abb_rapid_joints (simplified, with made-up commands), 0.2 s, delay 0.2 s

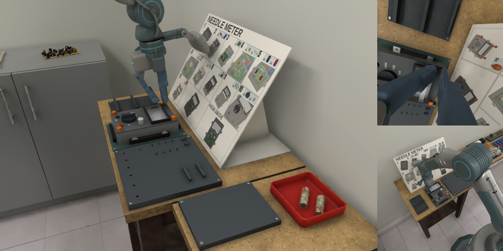R joints 3 43 93 -2 38 101, 654 -41 52, 10 -3 -99, 97 -22 10, 10. Torso joints 161. Base. Camera 282 -766 431, 46 73 -50, 84 -55 -3
MoveAbsJ [3.3,43.2,92.5,-2.0,38.4,101.0], v10, fine, tool0;
g_MoveTo 10.5;
Set_torso [161.2];
Set_base [0.0,0.0,0.0];

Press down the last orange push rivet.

MoveAbsJ [8.7,41.3,94.8,-1.0,37.8,94.8], v200, fine, tool0;
Set_base [0.0,0.1,0.0];
